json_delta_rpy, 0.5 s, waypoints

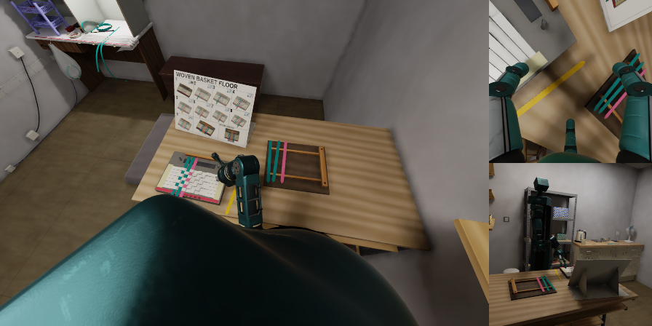R 316 325 85, 41 21 -89, 78 -58 22, 144, tips 0 -80 153, 70 40 153, -70 40 153. Base. Head 44 58. Camera 79 48 766, 38 37 -85, 70 -71 0

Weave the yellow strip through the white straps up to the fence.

{"arm": {"position": {"x": -8.9, "y": -1.9, "z": -8.8}, "rotation": {"roll": -2.9, "pitch": 5.6, "yaw": -17.9}, "grip": 0.76, "thumb": {"thumb_x": 0.0, "thumb_y": 13.2, "thumb_z": 0.1}, "index": {"index_x": -16.6, "index_y": -9.8, "index_z": 0.1}, "middle": {"middle_x": 15.0, "middle_y": -8.5, "middle_z": -0.8}}, "base": {"forward": 0.3, "left": 0.0, "turn_left": 0.0}}
